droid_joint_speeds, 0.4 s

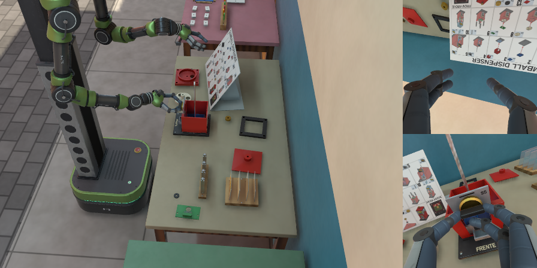R joints -23 -21 88 130 -21 -22, 484 -75 136, 93 -1 -36, -8 -98 -20, 24, tips 0 -23 145, 12 31 146, -12 5 140. L joints -13 -8 121 -46 -67 -55, 592 188 341, 87 -15 -46, 10 99 -13, 61, tips 0 40 146, 12 -38 147, -12 -38 147. Torso joints 752. Base. Camera 727 -1545 1538, -6 67 -74, 100 8 0

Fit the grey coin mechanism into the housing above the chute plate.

[0.00, 0.11, -0.33, 0.35, -0.16, -0.39, 0.93, 0.000, 0.003, 0.000, 0.000, -0.002, 0.000, 0.000, 0.000, 0.000, 0.00, 0.00, 0.00, 0.00, 0.00, 0.00, 0.52, 0.000, 0.000, 0.000, 0.000, 0.000, 0.000, 0.000, 0.000, 0.000, 0.000, 0.000, 0.000, 0.000]
